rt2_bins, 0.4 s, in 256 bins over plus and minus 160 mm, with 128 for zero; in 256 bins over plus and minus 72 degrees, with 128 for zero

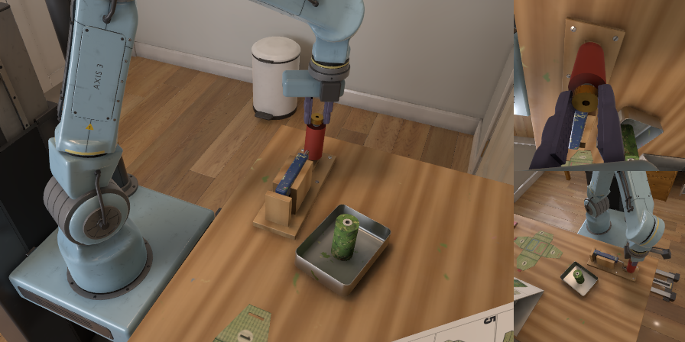R 384 300 940, -1 -1 -100, 91 42 -1, 23. Camera 559 -365 1419, -32 67 -67, 91 42 -1

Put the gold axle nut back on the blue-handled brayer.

0 128 121 128 128 127 51 255
